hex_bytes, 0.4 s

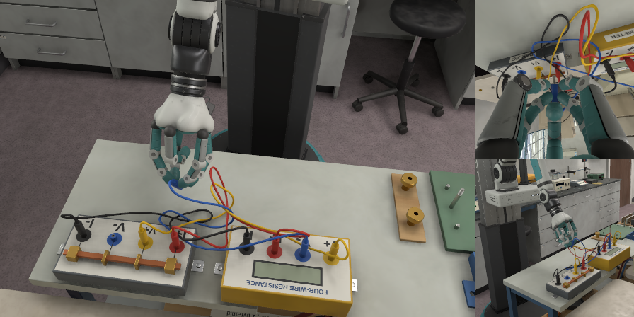R -103 584 471, -14 80 -58, 27 -53 -80, 23, tips 0 -26 146, 25 -8 147, 9 7 146, 12 -17 93, -9 -6 145. Base. Camera 739, 0 75 66, 100 -1 0

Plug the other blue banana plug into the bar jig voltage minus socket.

3717B195E53A6686C4DF5800800800800800800800800800800800800800800800800800800
